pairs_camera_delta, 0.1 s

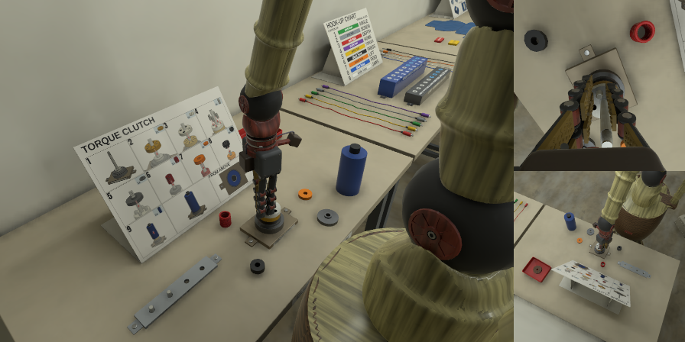R 13 85 804, 2 80 60, -47 -52 71, 18. Base. Camera 638, -2 -80 -60

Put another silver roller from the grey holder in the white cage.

position x=+0 y=-6 z=-5 rotation rx=+0.1 ry=-0.1 rz=+0.1 | base forward=+0 left=+0 turn_left=+0.0
